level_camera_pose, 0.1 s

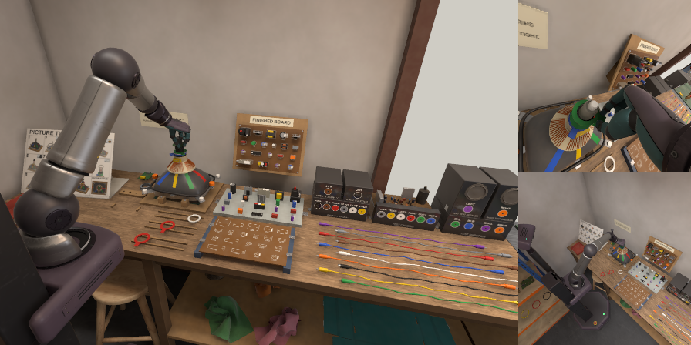R -315 442 1081, -3 99 13, 85 -4 53, 3, tips 16 34 124, 16 58 126, 6 45 63, -10 43 56, -22 42 51. Base. Camera 708, 1 46 89, 100 -3 0
R421610520497599513585496553003t500500500i500500500m500500500r500500500l500500500 B500500500

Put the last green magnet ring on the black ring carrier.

R422611520497599514585495552000t501510497i501491497
